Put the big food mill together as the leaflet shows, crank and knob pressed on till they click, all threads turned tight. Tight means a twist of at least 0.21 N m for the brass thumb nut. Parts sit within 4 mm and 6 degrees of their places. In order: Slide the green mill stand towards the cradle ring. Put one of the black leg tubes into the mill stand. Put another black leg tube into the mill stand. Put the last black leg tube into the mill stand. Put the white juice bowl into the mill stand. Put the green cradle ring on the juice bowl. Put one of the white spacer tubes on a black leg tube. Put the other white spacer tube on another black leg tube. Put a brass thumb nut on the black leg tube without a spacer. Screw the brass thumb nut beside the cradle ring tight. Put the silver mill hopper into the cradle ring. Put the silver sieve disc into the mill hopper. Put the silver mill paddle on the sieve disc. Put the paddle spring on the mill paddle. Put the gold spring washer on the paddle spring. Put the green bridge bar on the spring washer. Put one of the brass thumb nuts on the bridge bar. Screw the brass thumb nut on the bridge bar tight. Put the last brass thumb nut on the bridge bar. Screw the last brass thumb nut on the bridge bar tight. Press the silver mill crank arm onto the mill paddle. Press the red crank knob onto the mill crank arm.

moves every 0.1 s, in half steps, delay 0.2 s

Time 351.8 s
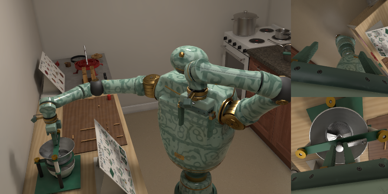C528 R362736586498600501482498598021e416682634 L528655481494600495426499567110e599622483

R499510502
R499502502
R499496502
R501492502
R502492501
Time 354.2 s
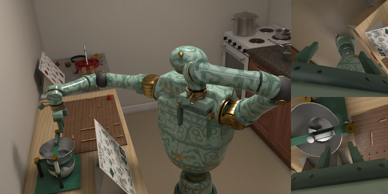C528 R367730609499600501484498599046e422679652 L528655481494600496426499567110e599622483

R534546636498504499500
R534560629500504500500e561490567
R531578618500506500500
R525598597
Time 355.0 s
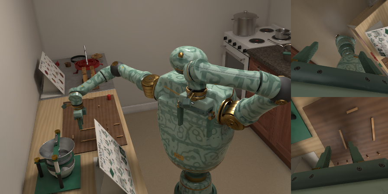C528 R380761658500600501490499599046e443675678 L528655481494600495426499567110e599622483

R501514504502500501500
hold
R501498498
hold
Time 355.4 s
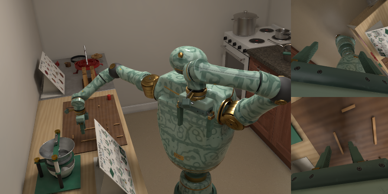C528 R381770661500600501491499600046e441677677 L528655481494600495426499567110e599622483

hold
hold
R501500498
hold
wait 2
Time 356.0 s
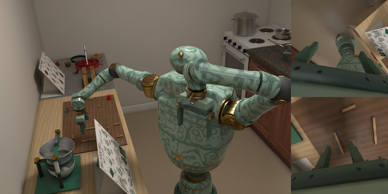C528 R381770661500600501491499600046e441677676 L528655481494600495426499567110e599622483

B499498499
B496494495
B492487489
B489480483
B485474478
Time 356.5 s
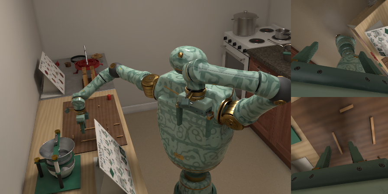C528 R381769663500600502491498600046e441677678 L526655482494600496427499568110e598622484

R499502504 B482470475
B480467472
B480466471
B480467471
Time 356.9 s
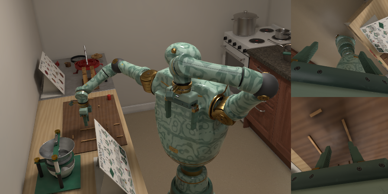C528 R383770687500600501498499600046e443677696 L516655497494600496431499573110e589622492

B481468473
B483471476
B486475480
B489481484
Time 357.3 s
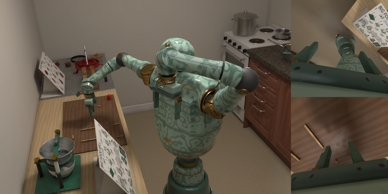C528 R387770716500600501506499600046e448677720 L504655516494600496438499578110e576622505

B493488489
B497495495
B498495496
B497490493
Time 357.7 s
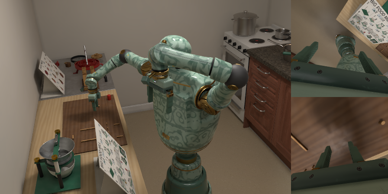C528 R391770731500600501511499599046e452677734 L499655526494600496441499581110e570622513

B494482486
B491474481
B489468476
B487465473
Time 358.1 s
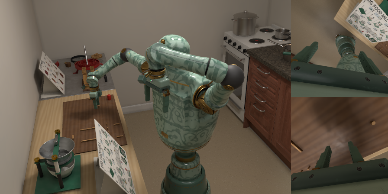C528 R392769739500600502513498599046e454677740 L494655531493600497443499582110e566622516

B486463471
B486462471
B487463472
B488466474
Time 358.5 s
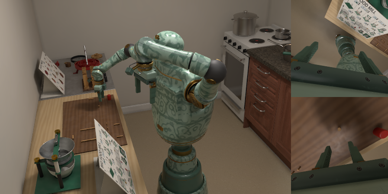C528 R398770767500600501521499598046e459677761 L483655550493600498450499587110e553622529

B490470477
B492476482
B494483487
B497491493
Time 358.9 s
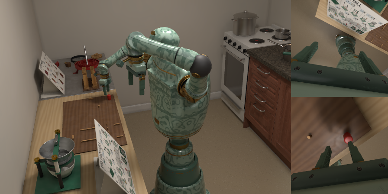C528 R405770791500600501529499596046e465677781 L474655569493600498456499590110e542622543

hold
hold
hold
hold
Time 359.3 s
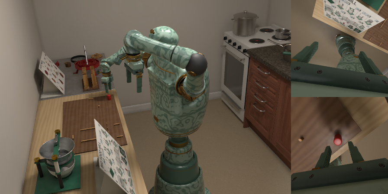C528 R407770797500600501530499595046e468677788 L472655574493600498458499591110e538622548

hold
hold
hold
R501508498
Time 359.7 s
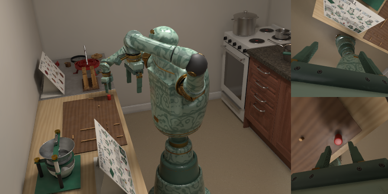C528 R407770796500600501530499595046e468677788 L472655574493600498458499591110e538622548

R501520498
R499536498
R499548498
R499550498
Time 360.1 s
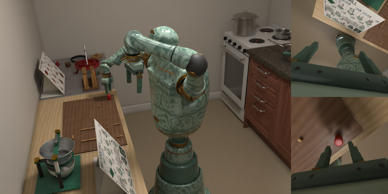C528 R406773796500600501530499595046e467677787 L472655574493600498458499591110e538622548

R499544498
R500530500
R500518500500498500460
R500508500500498500460
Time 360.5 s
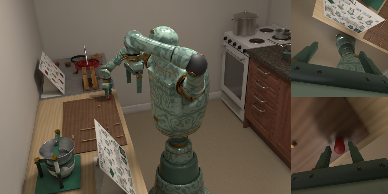C528 R406783795500600501530499595046e461680785 L472655573493600498458499591110e538622548

R502502501500500500460
R502500501500500500490
R502494501500500500490
R500466500500500500490
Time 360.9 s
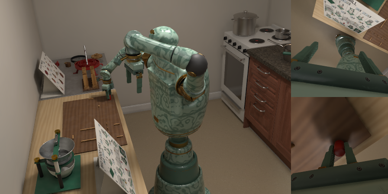C528 R406784796500600501529499596026e459681784 L472655573493600498458499591110e538622548

R499432498
R495404490
R487388479500498500500
R472384460500496500500
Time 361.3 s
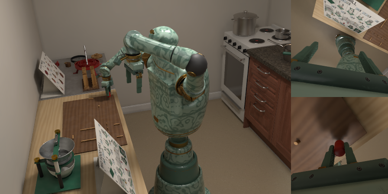C528 R406775795500600501529499596026e463679786 L472655574493600498458499591110e538622548

R458390439500494500500e502494501
R440408415499490498500e467510490
R427426394499488498500
R420436386500488500500
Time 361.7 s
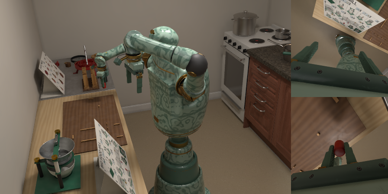C528 R399752786499600502527499596026e469675788 L472655574493600498458499591110e538622548

R423440389500488500500
R435428405500490500500
R450418424500492500500
R468420448
